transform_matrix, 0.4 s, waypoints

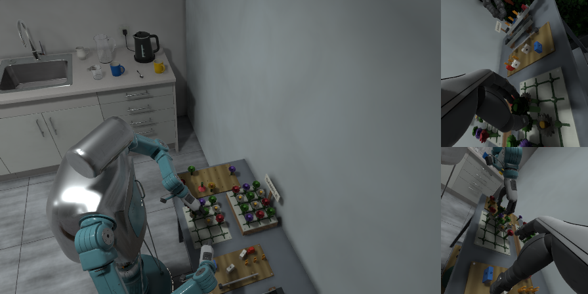R 413 -186 193, 5 25 -97, 19 95 26, 96, tips 15 -12 123, 21 106 124, 4 106 125. L 378 88 140, 19 23 -96, -77 64 0, 36, tips 15 -21 124, 21 -72 125, 4 -72 125. Base. Camera 343 -749 1424, 11 70 -70, 99 -9 6
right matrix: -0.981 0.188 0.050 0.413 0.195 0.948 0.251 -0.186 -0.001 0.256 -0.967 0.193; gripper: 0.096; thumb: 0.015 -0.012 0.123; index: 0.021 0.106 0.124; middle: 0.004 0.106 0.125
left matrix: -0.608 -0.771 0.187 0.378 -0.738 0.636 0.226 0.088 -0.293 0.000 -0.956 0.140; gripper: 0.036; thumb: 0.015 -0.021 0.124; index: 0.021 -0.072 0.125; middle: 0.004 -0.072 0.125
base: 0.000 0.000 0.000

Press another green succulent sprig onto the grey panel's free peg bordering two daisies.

right matrix: -0.981 0.188 0.051 0.413 0.195 0.948 0.252 -0.186 0.000 0.257 -0.966 0.193
left matrix: -0.630 -0.752 0.193 0.385 -0.721 0.659 0.215 0.056 -0.289 -0.003 -0.957 0.094; gripper: 0.022; thumb: 0.015 -0.024 0.124; index: 0.021 -0.071 0.125
